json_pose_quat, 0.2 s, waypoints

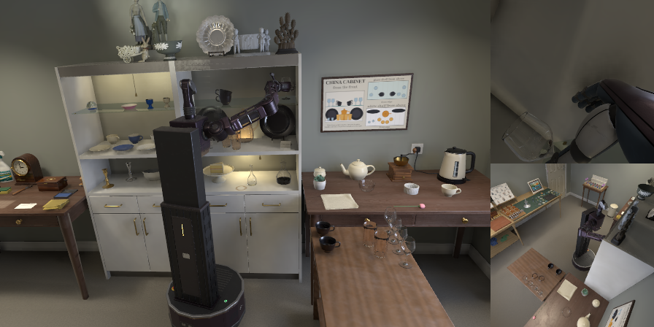R 639 -400 1484, 95 28 -12, 28 -96 -2, 81, tips 13 -8 104, 18 87 105, 3 88 106, -11 88 102, -23 85 88. Base. Camera -1574 -1021 1790, 86 37 -35, 37 -93 -6
{"arm": {"position": [0.639, -0.400, 1.484], "rotation": [0.098, -0.743, -0.099, -0.654], "gripper": 0.081, "thumb": [0.013, -0.008, 0.104], "index": [0.018, 0.087, 0.105], "middle": [0.003, 0.088, 0.106], "ring": [-0.011, 0.088, 0.102], "little": [-0.023, 0.085, 0.088]}, "base": [0.000, 0.000, 0.000]}

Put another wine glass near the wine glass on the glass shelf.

{"arm": {"position": [0.575, -0.419, 1.484], "rotation": [0.100, -0.744, -0.101, -0.653], "thumb": [0.013, -0.009, 0.104], "index": [0.018, 0.088, 0.105], "ring": [-0.011, 0.089, 0.102], "little": [-0.023, 0.086, 0.086]}}
